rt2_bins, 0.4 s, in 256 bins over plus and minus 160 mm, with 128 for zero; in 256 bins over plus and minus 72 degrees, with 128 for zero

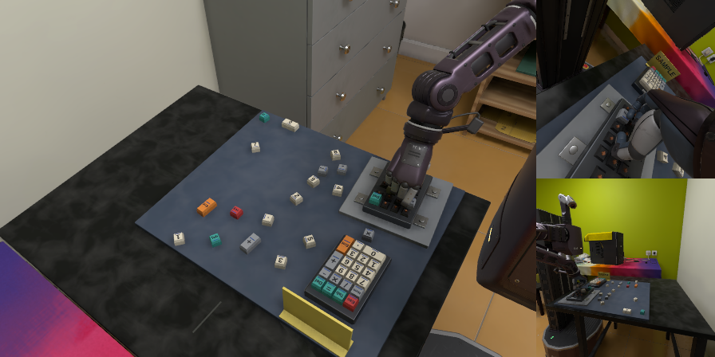R 253 -208 54, 1 -12 -99, -7 99 -12, 13, tips 14 19 90, 15 54 86, 5 36 62, -8 34 55, -18 32 50. Base. Camera 152 352 665, 43 -54 -72, -82 -56 -6

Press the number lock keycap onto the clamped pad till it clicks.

0 135 131 151 137 129 123 192 128 128 128 128 130 129 128 128 128 128 128 128 128 128 128 128 128 128
